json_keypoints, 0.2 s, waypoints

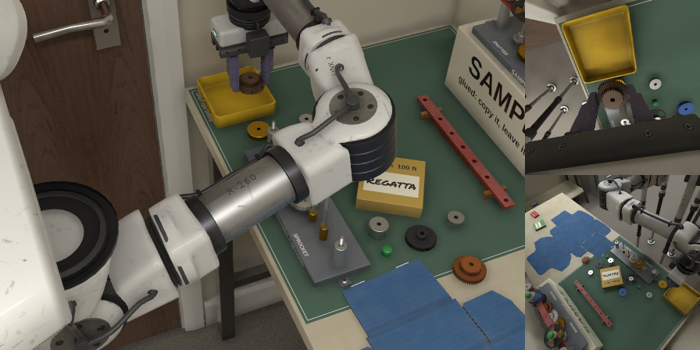R 610 401 98, 0 -2 -100, 100 -3 0, 43. Base. Camera 246 -487 908, 27 62 -74, 92 -39 1
{"arm": {"points": [610.4, 402.9, 217.6, 578.6, 401.6, 97.7, 641.7, 400.0, 97.6]}, "base": [0.0, 0.0, 0.000]}

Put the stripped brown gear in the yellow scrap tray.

{"arm": {"points": [610.4, 436.9, 194.1, 584.2, 436.3, 74.1, 637.3, 434.9, 74.2]}}
